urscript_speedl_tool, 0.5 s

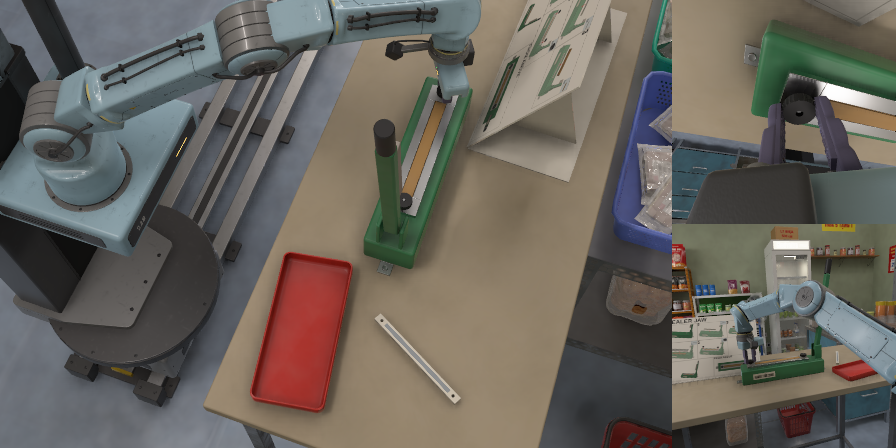R 156 1236 920, 0 100 0, 15 0 -99, 26. Base. Camera 1329, -3 89 46, 100 3 0

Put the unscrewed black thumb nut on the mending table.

speedl(in_tool([-0.022, 0.012, -0.001, 0.00, -0.01, -1.99]), a=5)
rq_move(181)
set_base([0.000, 0.000, 0.000])
